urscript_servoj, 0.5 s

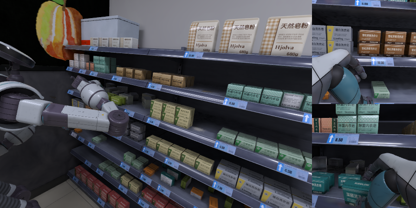R joints 103 47 -60 139 33 -78 97, 643 -6 1204, 44 52 -73, 89 -12 44, 34, tips 22 30 153, 29 86 154, 6 82 154. L joints 9 4 20 134 47 -54 5, 554 247 833, 47 -54 -70, -88 -24 -40, 51, tips 22 -22 153, 29 -93 154, 6 -94 154. Torso joints 422. Base. Camera -149 -1159 1501, 80 53 -26, 57 -81 10
servoj([1.8059, 0.8192, -1.0488, 2.4300, 0.5673, -1.3695, 1.6980]) # right
rq_move(183) # right
set_thumb([0.022, 0.030, 0.153]) # right
set_index([0.029, 0.086, 0.154]) # right
set_middle([0.006, 0.082, 0.154]) # right
servoj([0.1636, 0.0719, 0.3507, 2.3411, 0.8269, -0.9427, 0.0840]) # left
rq_move(145) # left
set_thumb([0.022, -0.022, 0.153]) # left
set_index([0.029, -0.093, 0.154]) # left
set_middle([0.006, -0.094, 0.154]) # left
set_torso([0.422])
set_base([0.000, 0.000, 0.0000])

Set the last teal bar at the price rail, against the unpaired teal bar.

servoj([1.7153, 0.7028, -1.1101, 2.3052, 0.3436, -1.1203, 1.6744]) # right
rq_move(214) # right
set_thumb([0.025, 0.054, 0.147]) # right
set_index([0.030, 0.072, 0.151]) # right
set_middle([0.006, 0.074, 0.151]) # right
servoj([0.1618, 0.0719, 0.3507, 2.3406, 0.8295, -0.9407, 0.0824]) # left
set_thumb([0.022, -0.021, 0.153]) # left
set_index([0.030, -0.094, 0.154]) # left
set_middle([0.005, -0.094, 0.154]) # left
